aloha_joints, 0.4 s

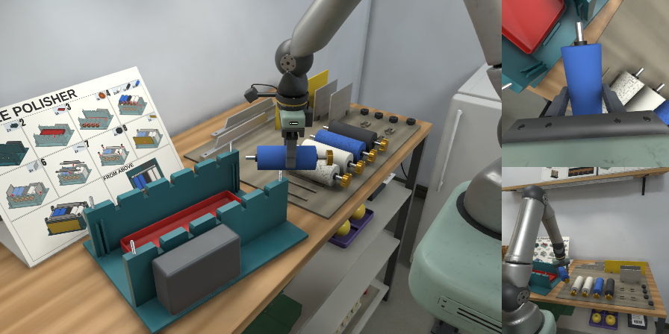R joints 11 29 15 119 -13 34 -24, 477 15 936, 0 0 -100, 61 -79 0, 55. Torso joints 574. Base. Camera 35 725 1408, 53 -67 -52, -79 -61 0
[0.190, 0.503, 0.267, 2.083, -0.235, 0.586, -0.417, 0.50, 0.574, 0.000, 0.000, 0.000]

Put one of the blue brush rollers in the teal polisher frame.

[0.227, 0.496, 0.356, 2.055, -0.287, 0.640, -0.645, 0.41, 0.574, 0.000, 0.000, 0.000]
